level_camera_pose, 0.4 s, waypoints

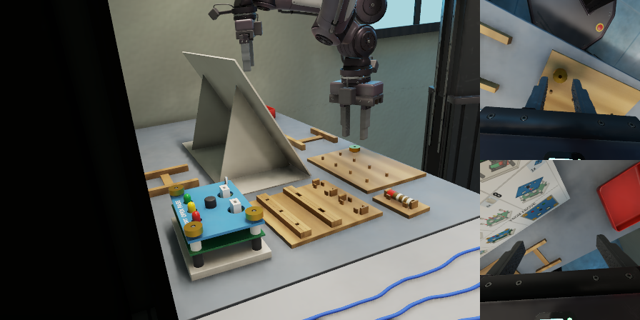R 15 110 1054, 0 100 0, 10 0 99, 110. L 251 266 815, 0 100 -1, 67 -1 -74, 36. Base. Camera 322, -3 36 93, 100 9 0
R504528513500600500510500599110 L563566454500600499567499426036 B500500500

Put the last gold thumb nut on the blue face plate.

L563575454500600499567500426032
